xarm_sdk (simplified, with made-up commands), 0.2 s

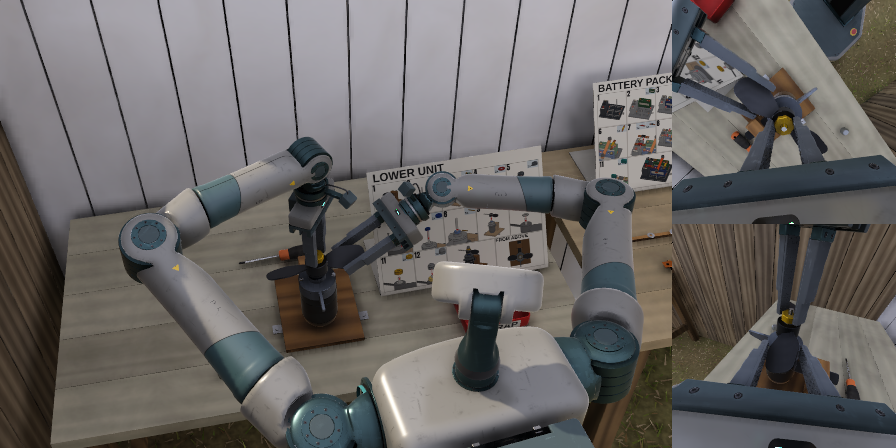R 572 62 1034, -13 90 -42, 99 14 -1, 54. L 567 126 1074, 1 0 -100, -80 60 0, 34. Camera -557 356 2287, 69 -17 -70, -27 -96 -3
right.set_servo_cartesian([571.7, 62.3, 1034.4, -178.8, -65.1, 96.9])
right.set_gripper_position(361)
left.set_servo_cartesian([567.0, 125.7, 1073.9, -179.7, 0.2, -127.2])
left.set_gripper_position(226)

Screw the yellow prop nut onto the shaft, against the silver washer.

right.set_servo_cartesian([574.3, 61.2, 1034.2, -179.4, -65.0, 97.2])
right.set_gripper_position(356)
left.set_servo_cartesian([565.6, 125.7, 1073.8, -179.8, 0.2, -128.6])
left.set_gripper_position(2)
